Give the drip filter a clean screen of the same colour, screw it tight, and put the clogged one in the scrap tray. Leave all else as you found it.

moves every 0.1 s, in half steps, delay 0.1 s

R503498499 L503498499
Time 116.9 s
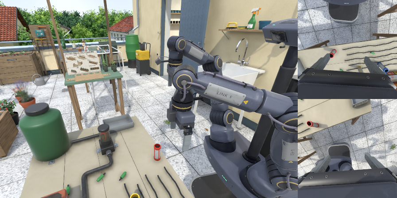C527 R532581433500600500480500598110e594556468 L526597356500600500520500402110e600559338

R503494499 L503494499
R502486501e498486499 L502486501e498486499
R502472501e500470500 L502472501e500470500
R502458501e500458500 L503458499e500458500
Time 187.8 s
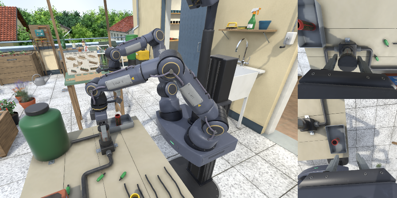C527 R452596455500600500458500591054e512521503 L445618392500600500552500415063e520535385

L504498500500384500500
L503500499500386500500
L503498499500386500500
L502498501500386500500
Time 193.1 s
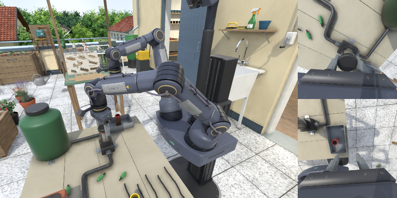C527 R452596455500600500458500591054e512521503 L445619392501600500435501576051e516543364

L502500501501548503500
L502500501502538501500
L502500501502530501500
L502500501501524503500
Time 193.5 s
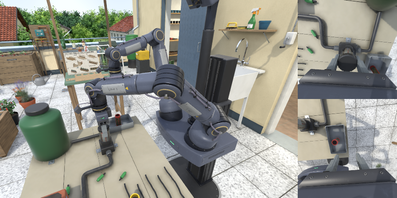C527 R452596455500600500458500591054e512521503 L445619392500600500463501593051e516544362

L502500501502518501500
L502500501502514501500
hold
hold
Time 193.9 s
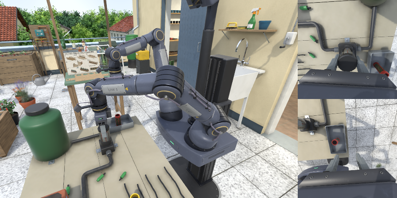C527 R452596455500600500458500591054e512521503 L445619392500600500471500596051e516544362

L502500501500506500529
hold
hold
hold
hold
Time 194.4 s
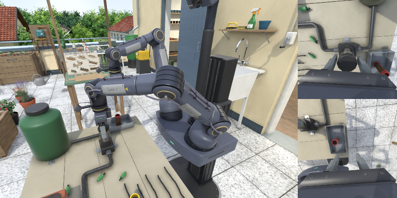C527 R452596455500600500458500591054e512521503 L445619392500600500473500596077e516545362

hold
L503496499
L503480499
L503462499
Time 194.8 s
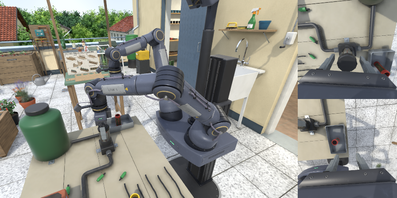C527 R452596455500600500458500591054e512521503 L445618392500600500474500596080e516544362

L504438501
L509422499
L529420499
L549428500
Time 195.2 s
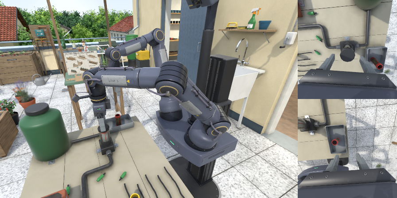C527 R452596455500600500458500591054e512521503 L448603392500600500474500597080e520540363

L565440500
L567452499
L556466499
L543476500
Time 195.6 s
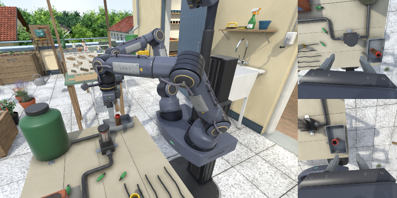C527 R452596455500600500458500591054e512521503 L460593392500600500474500597080e532532360

L522490498
L509496499
hold
hold
